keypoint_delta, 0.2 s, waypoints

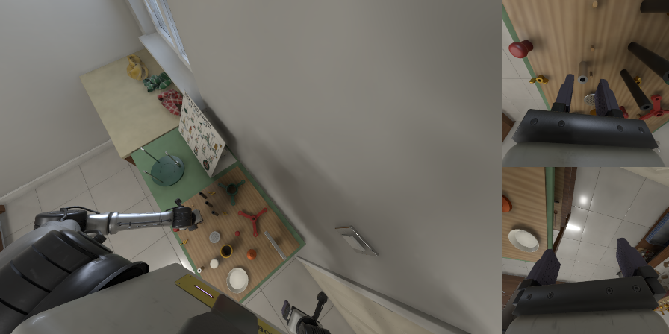R 172 758 -269, 0 100 0, 89 0 -46, 94. L -274 863 63, -1 100 1, 89 0 45, 37. Base. Head 27 68. Camera 961, 0 93 38, 100 0 0

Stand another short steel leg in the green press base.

R500500500 L501501498 B500500500
